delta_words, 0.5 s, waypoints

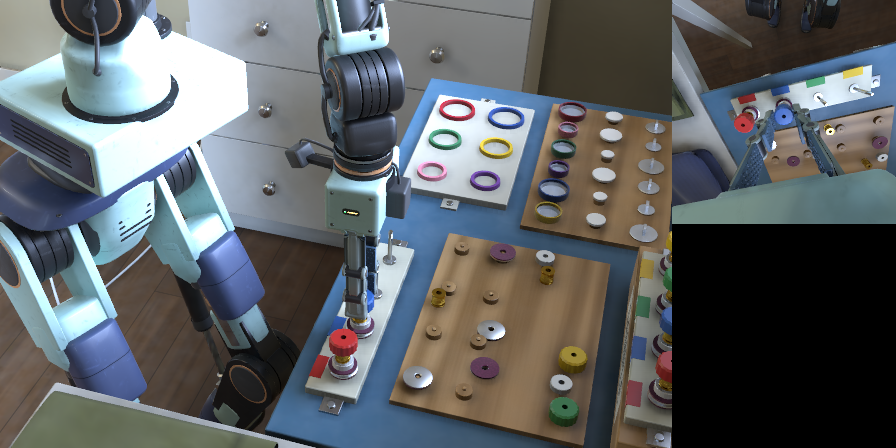R 32 793 876, 1 100 0, 28 0 96, 31. Base. Camera 873, 0 62 78, 100 0 0

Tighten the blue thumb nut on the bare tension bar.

R left 1 down 2 away 1 ccw 41 open 9 B500500500
